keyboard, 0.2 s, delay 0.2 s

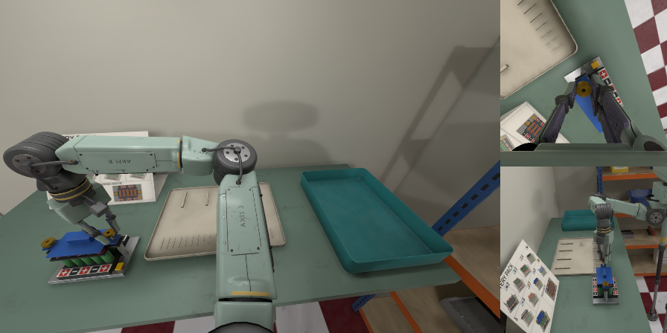R -389 417 276, 0 100 0, -42 0 -91, 24. Base. Camera 560, 0 58 81, 100 0 0

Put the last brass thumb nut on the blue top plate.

> a1 f5 x24
